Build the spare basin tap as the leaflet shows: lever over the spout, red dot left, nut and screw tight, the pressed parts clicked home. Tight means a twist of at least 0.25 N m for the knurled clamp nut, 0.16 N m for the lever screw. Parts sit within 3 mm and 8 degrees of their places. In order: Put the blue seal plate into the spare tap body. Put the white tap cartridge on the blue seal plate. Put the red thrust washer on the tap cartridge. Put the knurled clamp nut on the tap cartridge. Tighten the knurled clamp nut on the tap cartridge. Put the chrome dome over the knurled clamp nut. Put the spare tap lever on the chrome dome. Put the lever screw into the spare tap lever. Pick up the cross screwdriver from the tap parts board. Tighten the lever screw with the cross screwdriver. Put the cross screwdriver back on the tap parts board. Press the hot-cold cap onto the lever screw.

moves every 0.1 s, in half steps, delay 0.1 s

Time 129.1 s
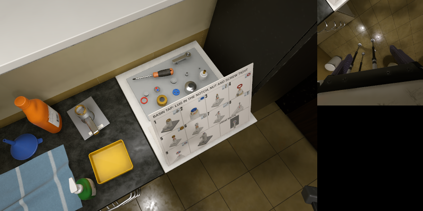C568 R566641224499600501598501521110e480609218

hold
B502498501
B509494505
B518489510
B528484514
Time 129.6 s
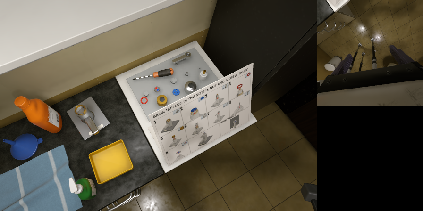C568 R565640228499600501597501522110e480609221

B536479518
B543474523
B549471526
B553469528
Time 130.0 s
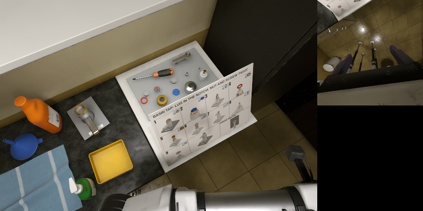C568 R563641249499600501596501529110e478609236

B556467529
B558466531
B558466531
B557467530
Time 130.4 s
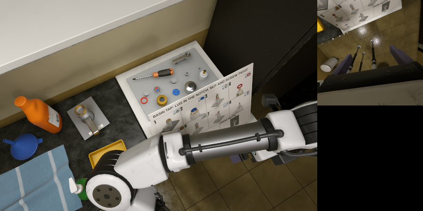C568 R558641278499600500593501537110e474609257

B554469528
B549471526
B543474523
B537478519
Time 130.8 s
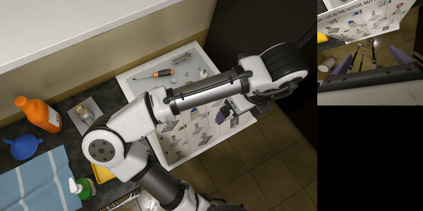C568 R551641303499600500590501544110e469609275

B529483515
B520488511
B511493506
hold
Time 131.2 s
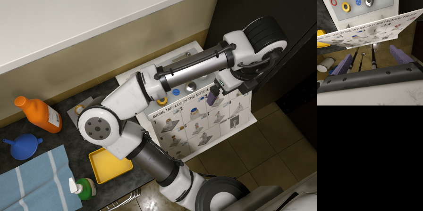C568 R547641314499600500588501548110e467609283

hold
hold
hold
hold
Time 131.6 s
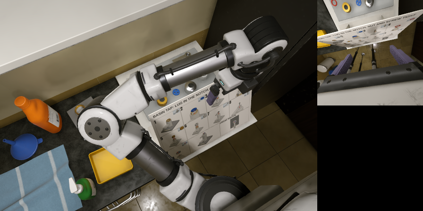C568 R547641313499600500588501547110e467609283

hold
hold
R485506521503500502500
R469514545508500503500
R458522563515500506500
